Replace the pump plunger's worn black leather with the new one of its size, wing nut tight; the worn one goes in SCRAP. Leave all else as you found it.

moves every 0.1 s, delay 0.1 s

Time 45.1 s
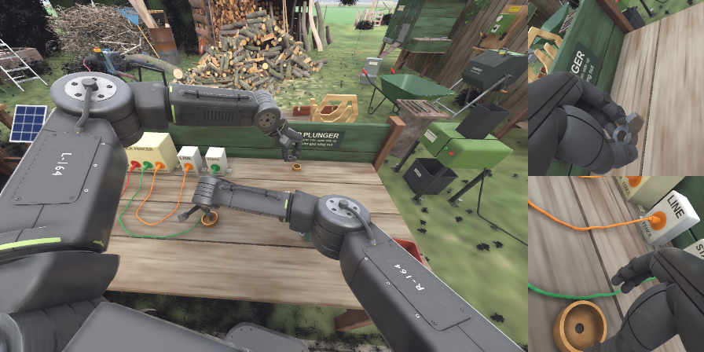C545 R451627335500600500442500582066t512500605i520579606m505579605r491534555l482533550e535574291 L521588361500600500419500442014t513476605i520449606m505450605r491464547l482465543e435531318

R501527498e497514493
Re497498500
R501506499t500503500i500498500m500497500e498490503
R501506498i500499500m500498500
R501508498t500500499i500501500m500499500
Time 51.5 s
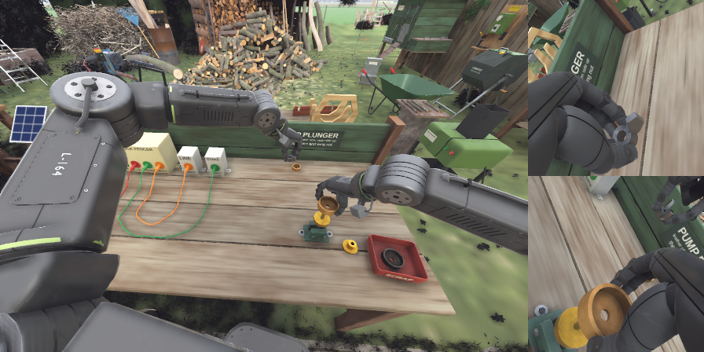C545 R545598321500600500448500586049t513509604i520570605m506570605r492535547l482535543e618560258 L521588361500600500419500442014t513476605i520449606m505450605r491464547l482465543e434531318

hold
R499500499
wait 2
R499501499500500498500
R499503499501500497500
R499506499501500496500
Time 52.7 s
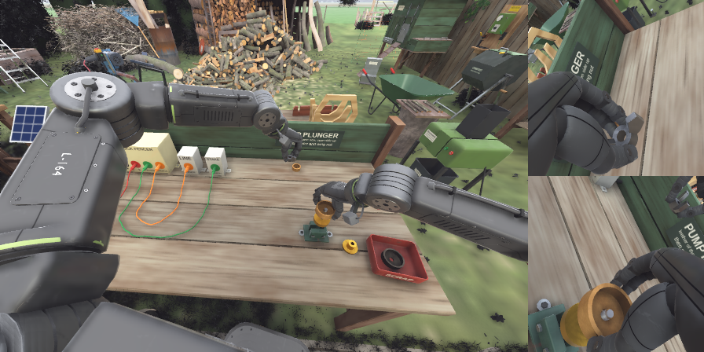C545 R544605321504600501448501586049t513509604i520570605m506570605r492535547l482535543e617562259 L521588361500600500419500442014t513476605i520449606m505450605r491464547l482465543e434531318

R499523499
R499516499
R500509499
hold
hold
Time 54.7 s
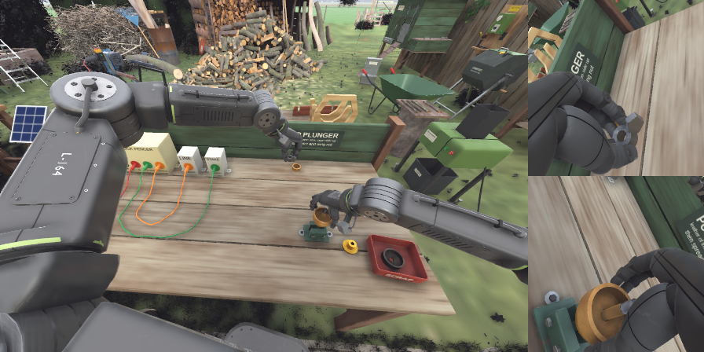C545 R544612321504600501448501586063t512501604i520577605m506577605r492534554l482533548e617567258 L521588361500600500419500442014t513476605i520449606m505449605r491464547l482465543e434531318

R506469496t500503500i500496500m500497500r500500501
R514466492500500501500t500509500i500490500m500492500l500500501
R523470488t500513500i500487500m500488500
R532485485500500502500t500511500i500494500m500489500
R538503483t500504500i500495500m500495500
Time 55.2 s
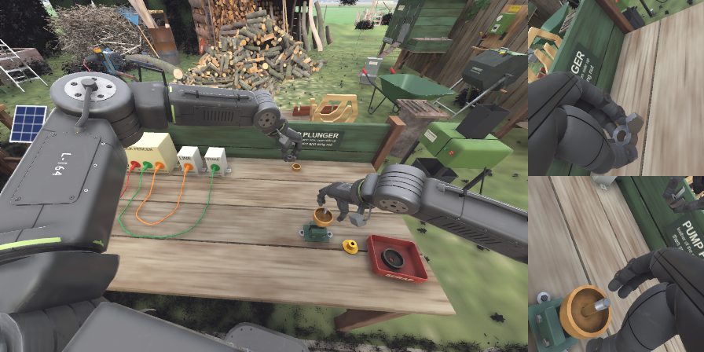C545 R548602320504600501448501586047t513509604i520567605m506569605r492534556l482533550e620562255 L521588361500600500419500442014t513476605i520449606m505449605r491464547l482465543e434531318

R539523482499500502500t500503500m500497500
R537537483499500502500i500498500
R533544484t500507499i500497500m499495499r500500498l500500498
R530544486499500501500t500501500i500499500m500499500r499500500l500501500
R523536489i500501500m500501500l500500501
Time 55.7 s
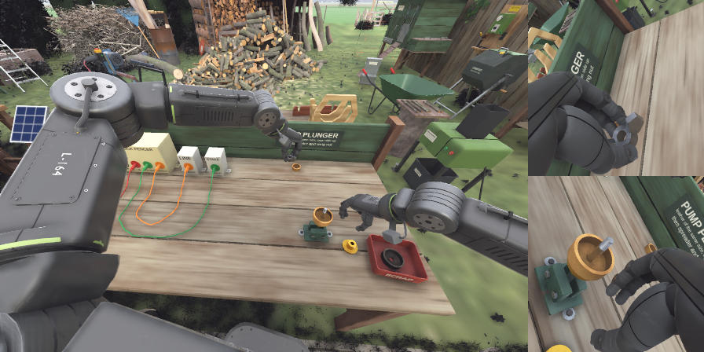C545 R563610313501600500448500586033t513517604i520562605m505562605r492534555l482533550e626563239 L521588361500600500419500442014t513476605i520449606m505450605r491464547l482465543e434531318

R517526491i500501500r500500501l500500501
R509514494500500500500
R504507497
hold
hold
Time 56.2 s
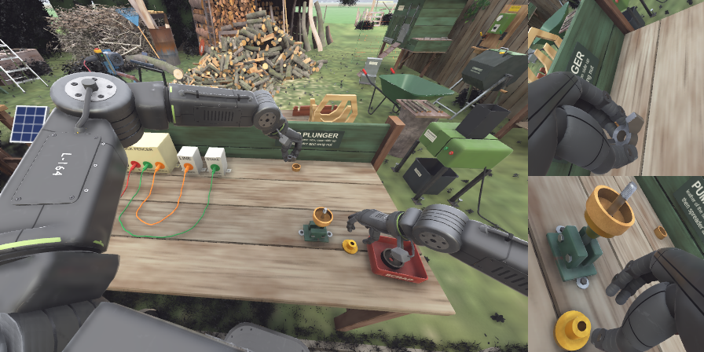C545 R569620310500600500448500586034t512516604i520563605m505563605r492534556l482533550e627565232 L521588361500600500419500442014t513476605i520449606m505449605r491464547l482465543e434531318

hold
R499509499
R499519499
R499531499
R499535499t500503500i500498500m500497500
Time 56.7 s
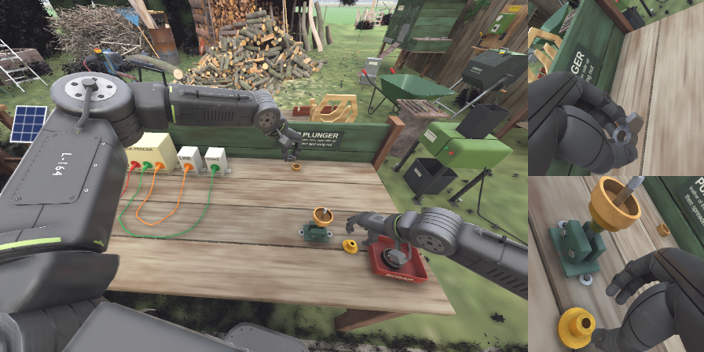C545 R570624310500600500448500586034t512516604i520563605m505563605r492534556l482533550e627566232 L521588361500600500419500442014t513476605i520449606m505449605r491464547l482465543e434531318

R499532499t500504500i500499500m500498500
R499524499t501508499i500497500m500496499r500500498l500500498e498506505
R499513499t500501500i500500501m500499500r500499500l501500500
Rt500504499i500498500m500498500r500500499l501500500
R499501499t500498501m500500501r500500501l500500501
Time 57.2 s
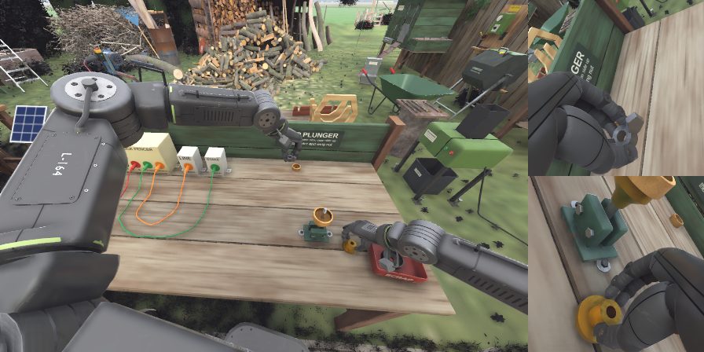C545 R570635310500600500448500586026t513521604i520561606m505559605r492534555l482533550e626569234 L521588361500600500419500442014t513476605i520449606m505449605r491464547l482465543e434531318

Rt500501500i500496499m500498500
Rt500503500i500495500m500495500
Rt500505500m500495500
Ri500496500m500495500
Rt500498500i500495500m500499500
Rt500501500i500499500
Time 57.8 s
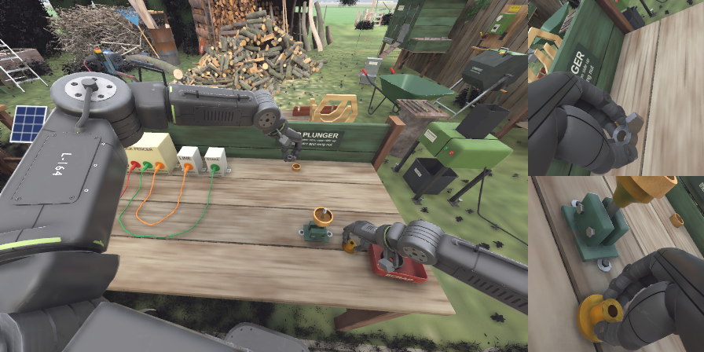C545 R570635310500600500448500586019t513523605i520555605m506555606r492534556l482533550e626569234 L521588361500600500419500442014t513476605i520449606m505450605r491464547l482465543e434531318

Rt500507498i499499499m500497498r500500499
Rt501512497i499498499m500495498r500500497l500500498
Rl501500498
Rt501509498i500496499l501500498
Rr500500498l501500498
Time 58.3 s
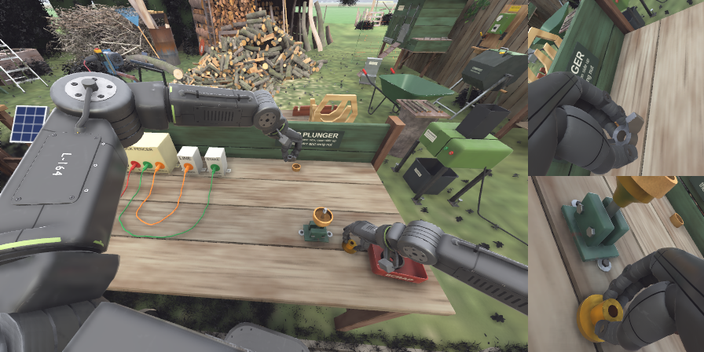C545 R570635310500600500448500586017t513524604i520554605m506554605r492534553l482533549e626569234 L521588361500600500419500442014t513476605i520449606m505449605r491464547l482465543e434531318

Rt500509498r500500498
Rr500500498l500500498
Rr500500498l500500498
Ri499496499r500500498
R499497500t500510497m499494498r500500498l500500498
R499492500r500501498l500501498
R498482500
R495470501t501510497
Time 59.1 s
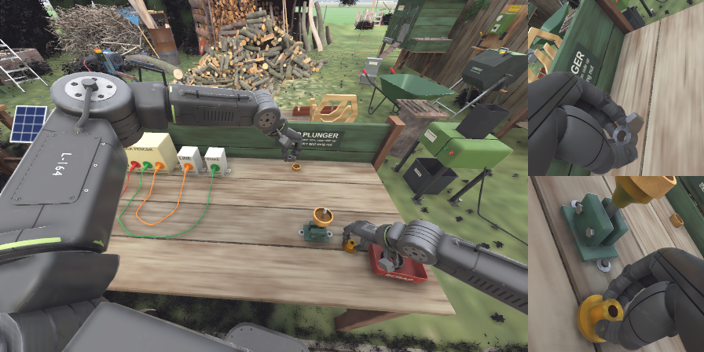C545 R570634310500600500448500586017t513525604i520554605m505554605r492534549l482533544e626569234 L521588361500600500419500442014t513476605i520449606m505449605r491464547l482465543e434531318

R489458504i499495499r499501499l500501499
R483449507t501511497
R477443509m500493498
R474440511t500511497r500501499
R471441512i499495498
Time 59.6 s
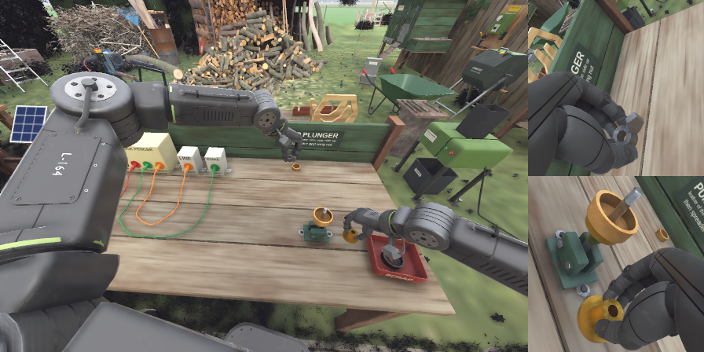C545 R565619313500600500448500586016t513525604i520554605m505554605r491535547l482535543e626565236 L521588361500600500419500442014t513476605i520449606m505449605r491464547l482465543e434531318

R469444512
R466453513e488485538
R463465515
R463478515
R468490513
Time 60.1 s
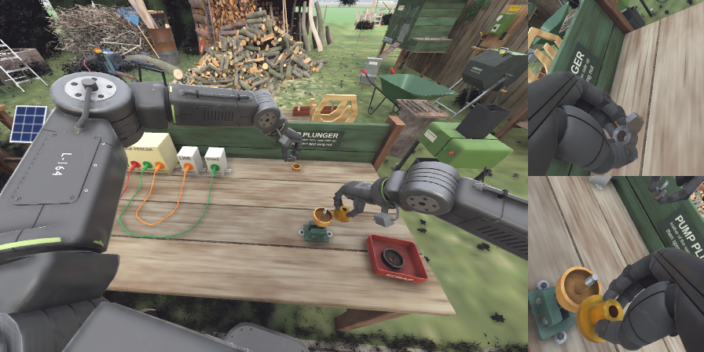C545 R553598318500600500448500586016t513525604i520554605m505554606r492536547l482535543e622560250 L521588361500600500419500442014t513476605i520449606m505449605r491464547l482465543e434531318

R478496509
R488499504
hold
hold
R499500499
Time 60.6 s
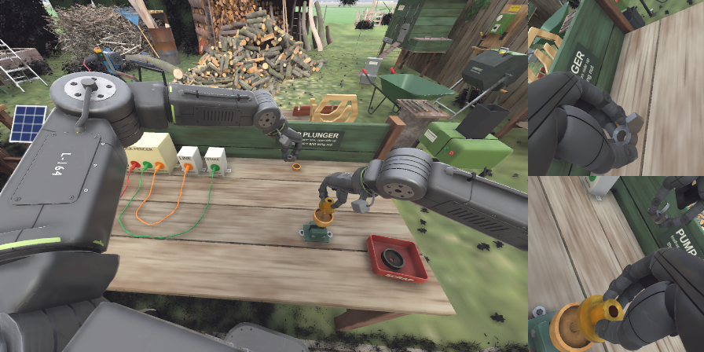C545 R545596322500600500448500586016t513525604i520554605m505554606r492536547l482535543e618559258 L521588361500600500419500442014t513476605i520449606m505449605r491464547l482465543e434531318

hold
hold
R499501499501500500500
R499502498502500499500
R499506498503500499500
R499510497503500499500
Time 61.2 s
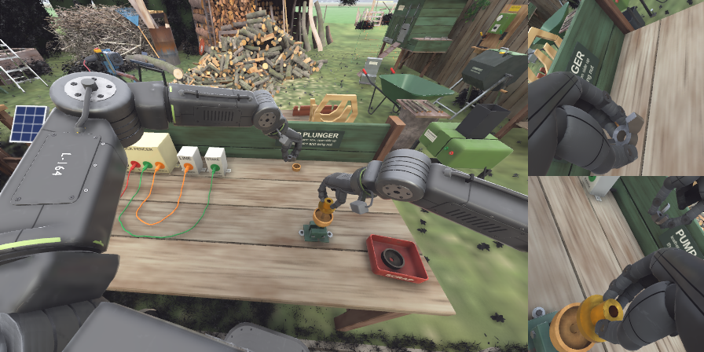C545 R544596322500600501448500586016t513525604i520554605m505554606r492536547l482535543e618560258 L521588361500600500419500442014t513476605i520449606m505450605r491464547l482465543e434531318

R499516498
R499520498
R499524499
R499525499
R499521499
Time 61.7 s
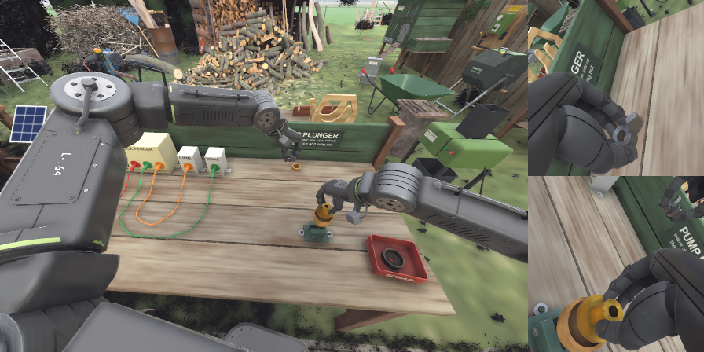C545 R544603322501600503448498586016t513525604i520554605m505554606r492536547l482535543e618563257 L521588361500600500419500442014t513476605i520449606m505449605r491464547l482465543e434531318

R499515499
hold
hold
hold
R500501499t499509498i500497500m500495498
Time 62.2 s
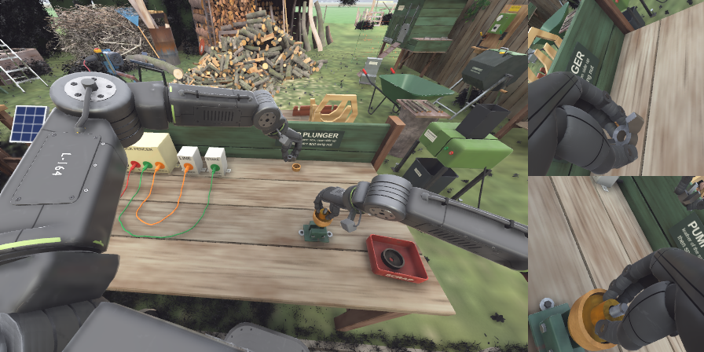C545 R544609322501600503448498586016t513525604i520553605m505554606r492536547l482535543e618566257 L521588361500600500419500442014t513476605i520449606m505450605r491464547l482465543e434531318

Rt500503499i500499500m500498499
Rt500499500i500501500m500501500
Rt500499500m500501500 Lt501489497
Rt500498500i500502500m500502500
Rt500498500i500503500m500502500
Rt500495500i500505500m500506500r500499501l500500501
R499499499t500496500m500505500r500498503l501498502
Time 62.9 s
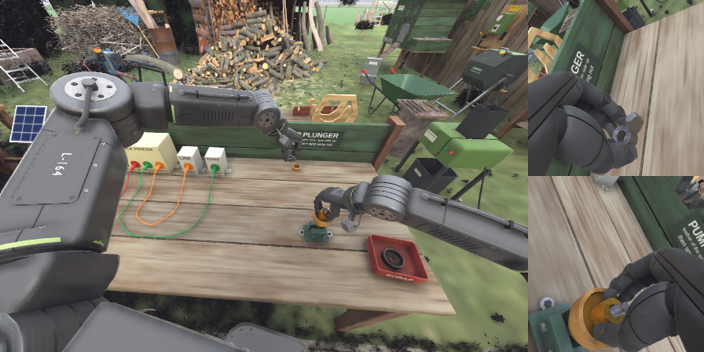C545 R544609322501600503448498586024t513521605i520558605m505558606r492535547l482535543e618566257 L521588361500600500419500442014t513476605i520449606m505449605r491464547l482465543e434531318

Rm500503500r500499505l500499504
Rm500501500l500499503
R499498499r500500502
R499493499i500501500r500500502l500500503
R500486499499500500500t500497500i500503500m500502500
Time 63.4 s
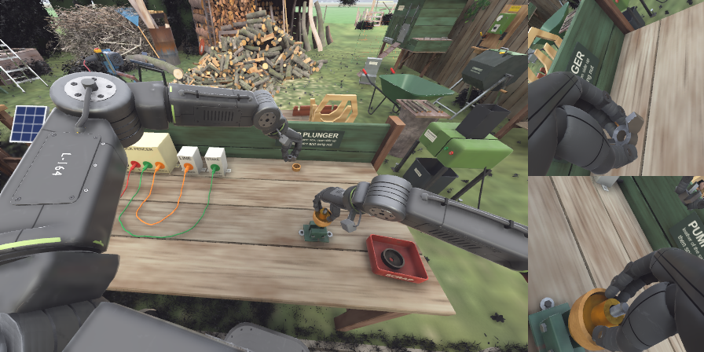C545 R544609322501600503448498586029t513519604i520560605m505561606r492534552l482533547e618566257 L521588361500600500419500442014t513476605i520449606m505449605r491464547l482465543e434531318

R504474497498499501500t500492500i500508500m500508500r500500502
R511466494498499501500t500487500i500513500m500513500r500500502
R524463487498498501500t500483500i500516500m500516500l501500501 L501499496
R537465481498498501500t500482500i500517500m500517500e519479465 L504500491500498500500
R549470475499497500500t500484498i500515499m500516499r500500501e522480452 L510501480500495500500
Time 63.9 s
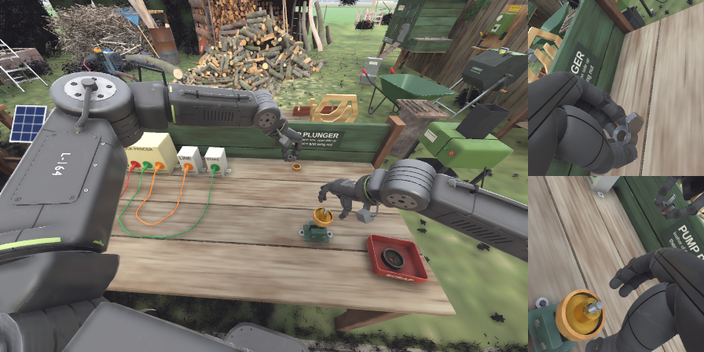C545 R549598319500600501447499585061t512503605i520576605m505576606r492534555l482533550e620562255 L521588361500600500419500442014t513476605i520449606m505449605r491464547l482465543e434531318

R556474471499496500500t500490498e522482442 L517502469500492500500e514485498
R559476469500496500500i500504499 L524504457500488500500
R560477468499496500500 L530504449500485500500
R559478469500496500500i500501500 L532506444500484500500
R555479471499496500500 L533506442500483500500
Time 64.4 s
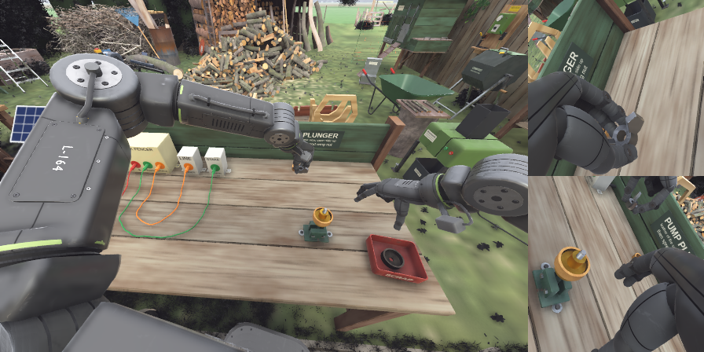C545 R571588308500600500443500582081t512490603i520589604m505589605r492534555l482533550e628555232 L530590347500600500428500431014t513476605i520449606m505449605r491464547l482465543e440526317

R545483477 L532507443500484500500
R532487483500498500500 L531508446500484499500e548492495
R518492490 L525512455500487499500e544496495
R508496495500499499500 L519515465500490499500
L511516478499494500500
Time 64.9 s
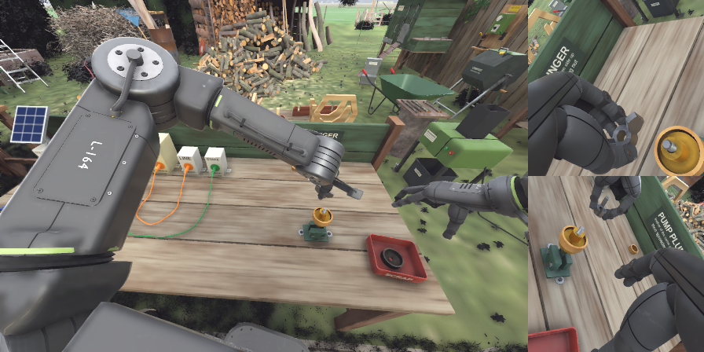C545 R586583301499600501440499580081t512490603i520589604m505589605r492534555l482533550e628552216 L542594326500600500444500417014t513476605i520449606m505449605r491464547l482465543e457521316

L505514488
L501509495
hold
hold
hold
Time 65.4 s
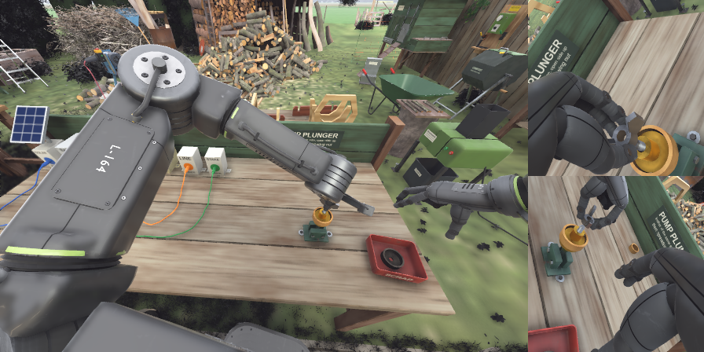C545 R586582301500600500440500580081t512490603i520589604m505589605r492534555l482533550e629552216 L545598322500600499447499415014t513476605i520449606m505449605r491464547l482465543e463523316

hold
hold
L498499500
hold
L498499500
L498499500501499500500
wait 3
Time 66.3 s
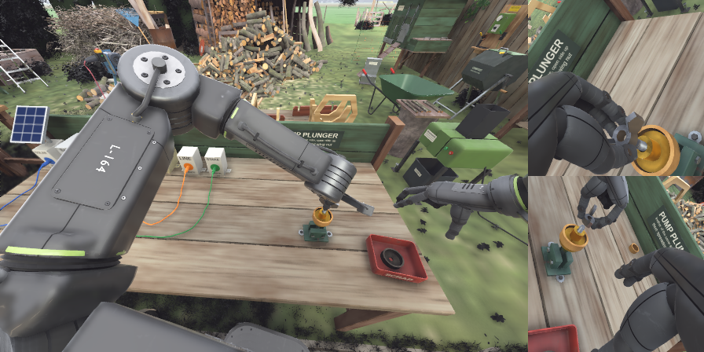C545 R586583301500600500440500580081t512490603i520589604m505589605r492534555l482533550e629552216 L544598322500600500448500415014t513476605i520449606m505449605r491464547l482465543e463523316

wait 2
L499501499500500499500
L498503499499500498500
L498506499
L498509499499500498500
L498511499
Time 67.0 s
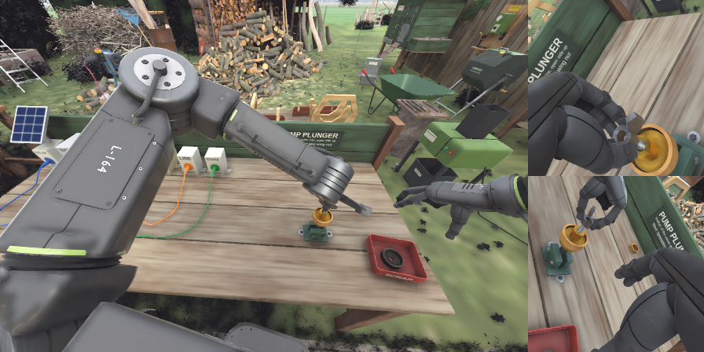C545 R586583301500600500440500580081t512490603i520589604m505589605r492534555l482533550e629552216 L544600322501600499448500415014t513476605i520449606m505449605r491464547l482465543e463524316

L498512499
L498510499
L499508499
hold
Lt502489497
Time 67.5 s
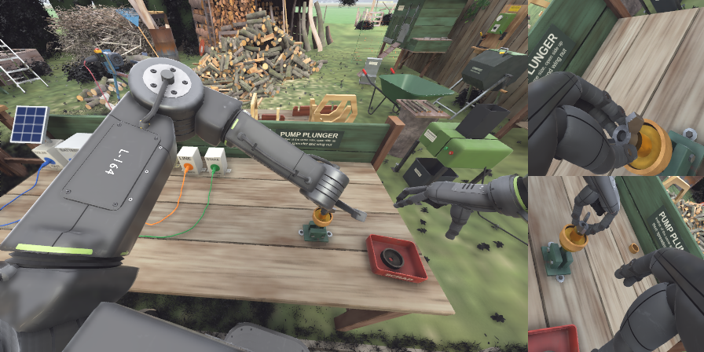C545 R586583301500600500440500580081t512490603i520589604m505589605r492534555l482533550e629552216 L544604322502600499448500415014t513476605i520449606m505449605r491464547l482465543e463527317

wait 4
Lt502492498i499505499m500503499
Lt501497500i500502500m500501500
Lt500501500i500499500m500499500
Lt500501500m500499500
Lt500502500i500498500m500498500
Lt500502500i500498500m500497500
Lt500505500i500493500m500493500r500501501l500501501
Lt500510499i500488499m500489499r500500503
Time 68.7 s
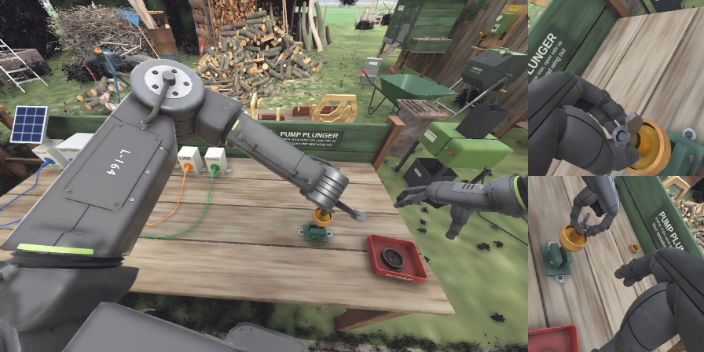C545 R586583301500600500440500580081t512490603i520589604m505589605r492534555l482533550e629552216 L544604322502600499448500415020t513479605i520446606m505446606r491464547l482465543e463527317

Lt500514499i500485499m500485499r500501504l500502504
Lt500512500i499487500m500486500r500503504l500501503
Lt500507500r500502504l501501505
Li500496500r500501504
Lm500499500
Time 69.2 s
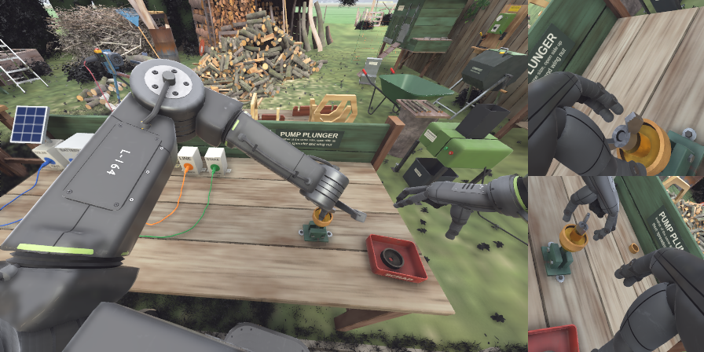C545 R586583301500600500440500580081t512490603i520589604m505589605r492534555l482533550e629552216 L544604322502600499448500415053t513494604i520428606m506428605r492467553l482467548e463527317

Ll500500501
L498499500r500500501l500500501
L498497506500500501500
L496494514501500502500e498494498
L494494520e494497500
L493496523e490505503
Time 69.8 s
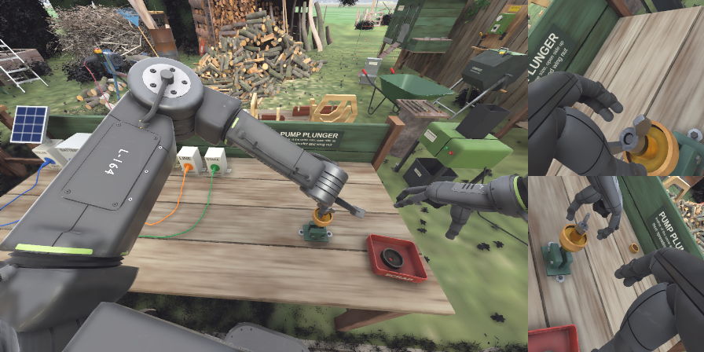C545 R586582301500600500440500580081t512490603i520589604m505589605r492534555l482533550e629552216 L544603325501600499447500415054t513494604i520427605m506427605r492466556l482467550e463527317

L497499525e492514506
L504500526e498517506
L515500523
L523500516
L528500505t499496500
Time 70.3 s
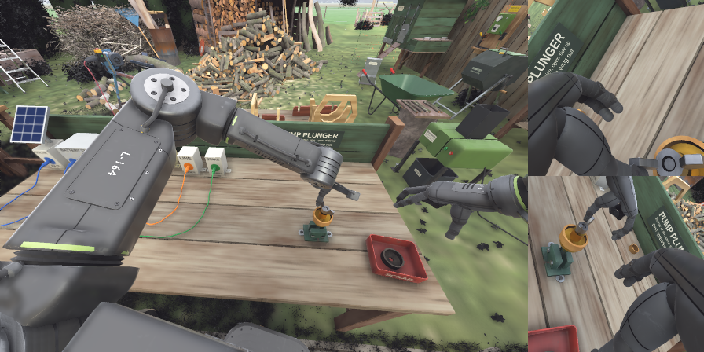C545 R587582301500600500440500580081t512490603i520589604m505589605r492534555l482533550e629552216 L545603335500600500448499415057t513497604i520427605m506427605r492466556l482467550e461530319

L528500495t500495501
L523499484t501495501
L516499476t503495501
L506499470e512495495
L496500469
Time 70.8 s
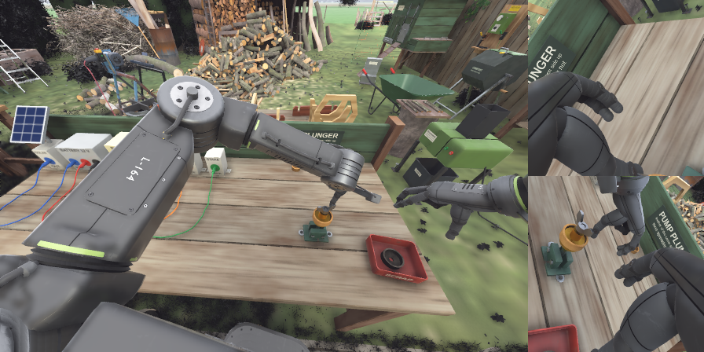C545 R586583301500600500440500580081t512490603i520589604m505589605r492534555l482533550e629552215 L555603331500600500447500415051t510492605i520427605m506427605r492466556l482467550e470533317

L484500473t504501500
L475500480
L470500492t503504499
L469500502t501505499
L473500514t499505499e476497504
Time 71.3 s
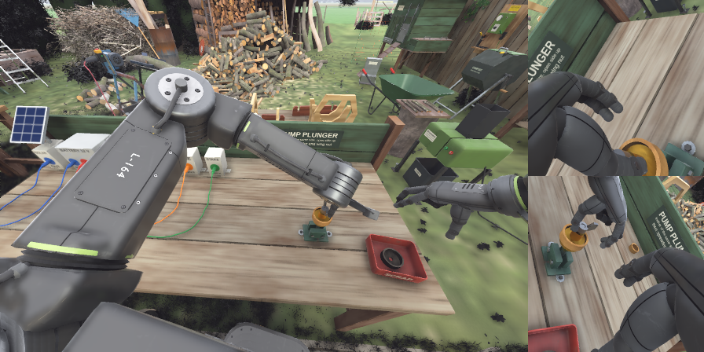C545 R586582301500600500440500580081t512490603i520589604m505589605r492534555l482533550e628552216 L548603323500600500448500415050t516490605i520427605m506427605r492466556l482467550e467530317

L479500522t497505500
L490500527t496504500
L500499529t495502500
L512500526t495499500
L520500520t495497500
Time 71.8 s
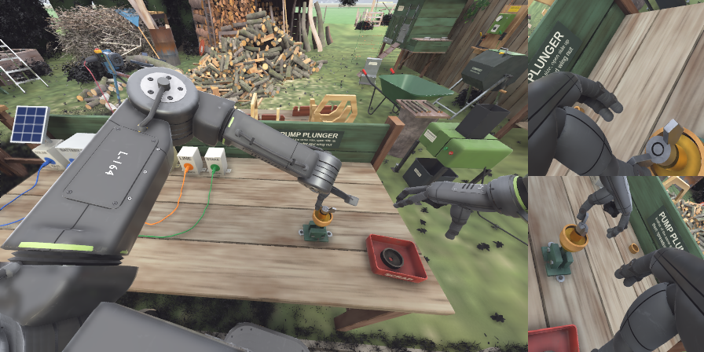C545 R587582301500600500440500580081t512490603i520589604m505589605r492534555l482533550e629552216 L543603332500600500448500415059t515499604i520427605m506427605r492466556l482467550e460530319

L527500509t496495500
L529499498t498494500e528504495
L526499487t501493500e526502494
L520499478e522500494
L509499472t504495501e514497495
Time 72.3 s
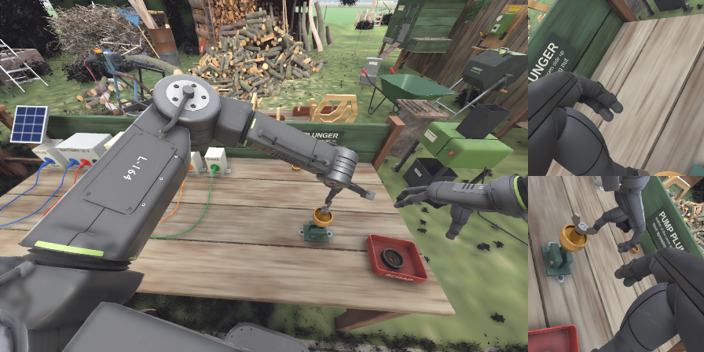C545 R587582301500600500440500580081t512490603i520589604m505589605r492534555l482533550e629552215 L553603334500600500447499415054t508494604i520427605m506427605r492466556l482467550e469532318

L499500469t505498501
L487500472t506500501
L478501477t506502501
L471500487t505503500
L469500497t502504500
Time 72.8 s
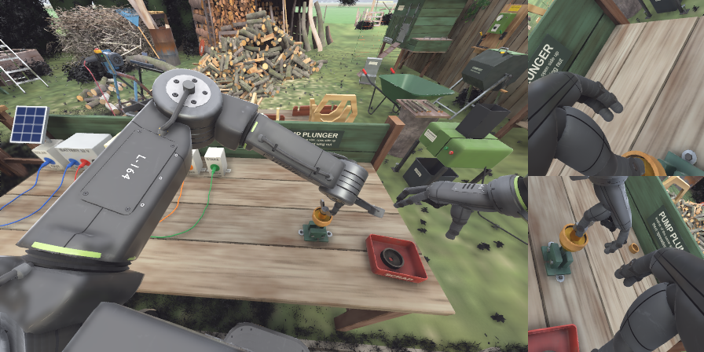C545 R586582301500600500440500580081t512490603i520589604m505589605r492534555l482533550e628552216 L551603324500600500447500415049t514489605i520427605m506427605r492466556l482467550e470530317

L471500510t500505500e475496504
L476500519t498505500
L486500526t497505500
L496500529t495503499
L508500527t494500499
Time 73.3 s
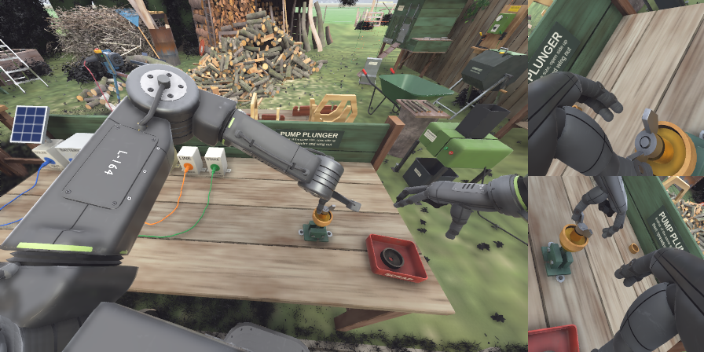C545 R586582301500600500440500580081t512490603i520589604m505589605r492534555l482533550e629552216 L543603329500600500448500415057t517497605i520427605m506427605r492466556l482467550e461529319

L518500523
L525499513t496495500
L529499502t498495500e528506496
L527499490t500495500e528502494
L523499480t502494501
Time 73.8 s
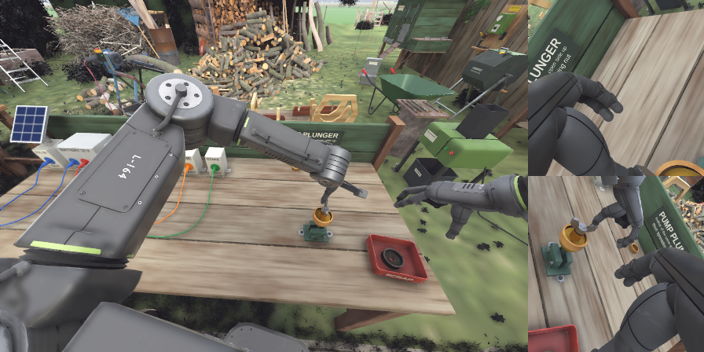C545 R587582301500600500440500580081t512490603i520589604m505589605r492534555l482533550e629552215 L551604335500600500447499415057t509497604i520427605m506427605r492466556l482467550e466532318

L513499473t503495501
L503500470t504497501
L491500471t505499501
L481501475t505501500
L473501484t505503500e484493502
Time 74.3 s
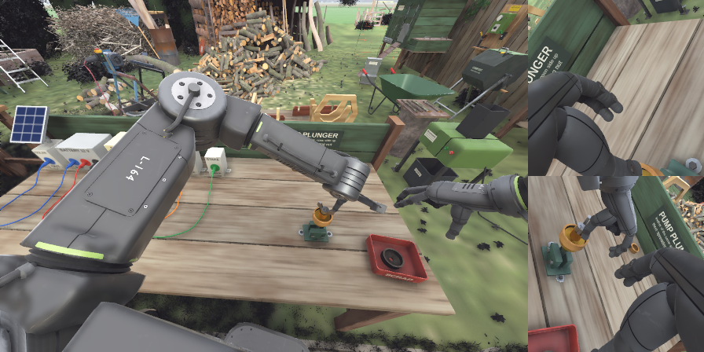C545 R586582301500600500440500580081t512490603i520589604m505589605r492534555l482533550e628552215 L554603326500600500447500415049t511489605i520427605m506427605r492466556l482467550e471531316

L469500494t503504500
L470500506t501505500
L474500516t499505500
L483500524t497505499
L492500528t496504499
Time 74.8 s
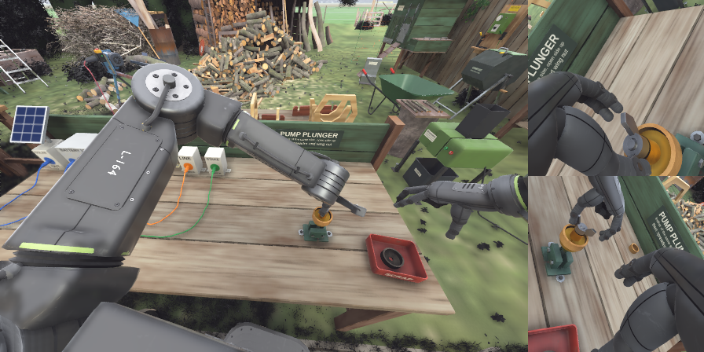C545 R586582301500600500440500580081t512490603i520589604m505589605r492534555l482533550e628552216 L544604326500600500448500415053t517494605i520427605m506427605r492466556l482467550e463529318

L504500528t495501499
L514499525t495498500e512506500
L523499516t495497500e522503497
L528499506t497496500
L528500494t499495500
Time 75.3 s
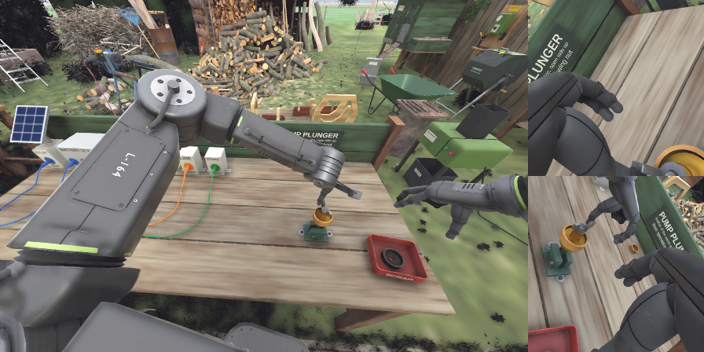C545 R587582301500600500440500580081t512490603i520589604m505589605r492534555l482533550e629552216 L547604336500600500448499415058t511498604i520427605m506427605r492466556l482467550e463531318

L525500484t501495501
L516500476t503495501
L507499471t504496501
L495499470t505498501
L485500473t505500500
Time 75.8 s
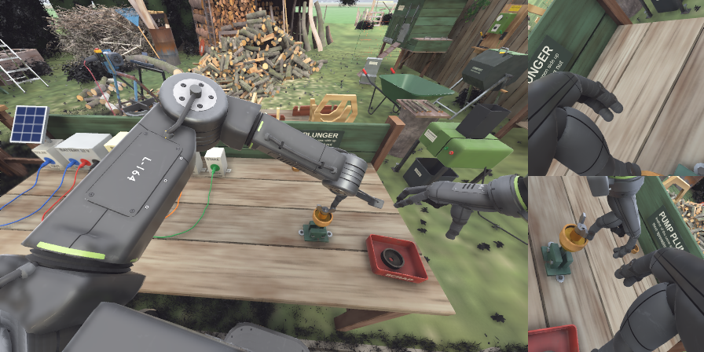C545 R586582301500600500440500580081t512490603i520589604m505589605r492534555l482533550e629552215 L555604329500600500447500415050t509491604i520427605m506427605r492466556l482467550e472532316

L478500482t505502500e488492501
L475500491t504504500
L478500499t502505500
L483500503t500506500
L489500503t498505499
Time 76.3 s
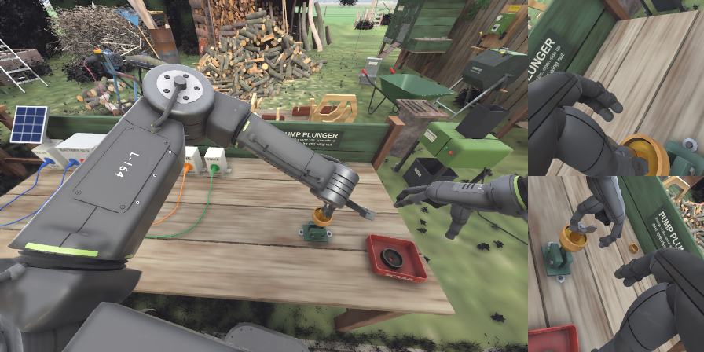C545 R586582301500600500440500580081t512490603i520589604m505589605r492534555l482533550e628552216 L548604324500600500448500415051t517491605i520427605m506427605r492466556l482467550e467529317

Lt497505499
Lt496504499
Lt495503500
Lt495502500
Lt495501500
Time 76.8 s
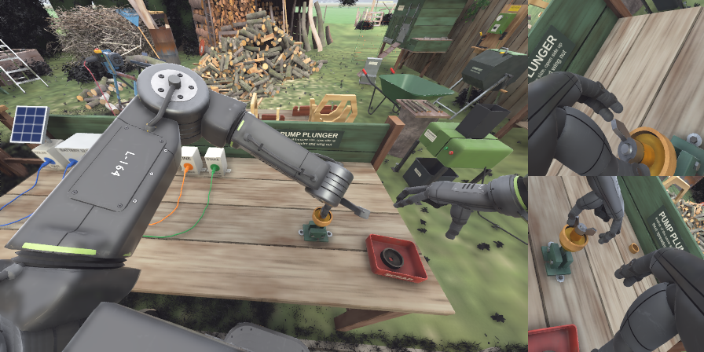C545 R586582301500600500440500580081t512490603i520589604m505589605r492534555l482533550e628552216 L546604324500600500448500415056t515496604i520427605m506427605r492466556l482467550e465529318

Lt495500500
Lt496499500
L497499500t496499500
L494499503t497499500
L490500506t497498500
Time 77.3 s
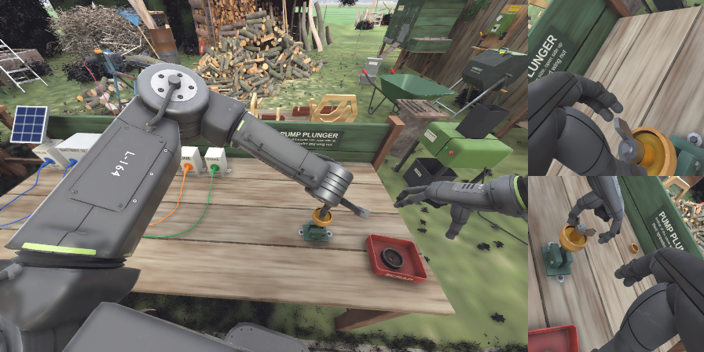C545 R586582301500600500440500580081t512490603i520589604m505589605r492534555l482533550e628552216 L546604324500600500448500415055t512496605i520427605m506427605r492466556l482467550e465529318

L489500511
L490500515
L494499517
L498499518
L503499517t497497500
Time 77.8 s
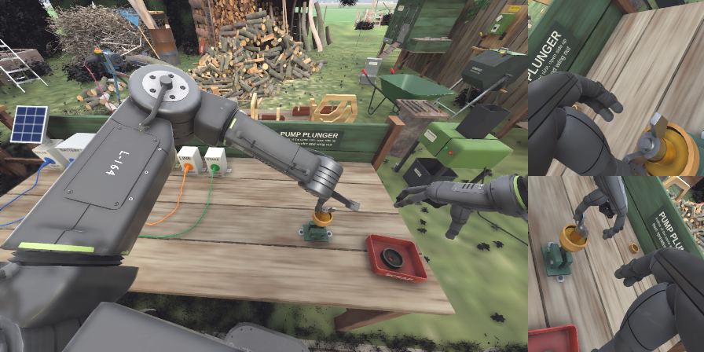C545 R586582301500600500440500580081t512490603i520589604m505589605r492534555l482533550e629552216 L543604330500600500448500415056t512496605i520427605m506427605r492466556l482467550e461529319

L507499515
L511499512
L512499509t500495500e513501498
L511500505t501493500
L510499502t502491500
